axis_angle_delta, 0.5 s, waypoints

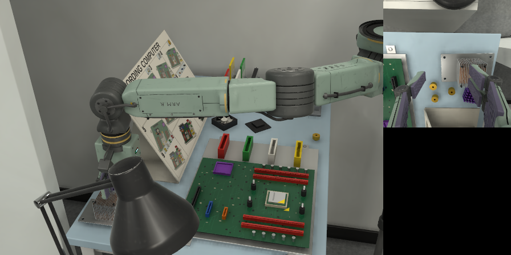R 781 367 100, 0 0 -100, 100 1 0, 76. Base. Camera 379 1135 809, 24 -81 -54, -97 -26 -5

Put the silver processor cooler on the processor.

position: 0.0 0.0 0.0
base: 1.8 -0.1 0.0
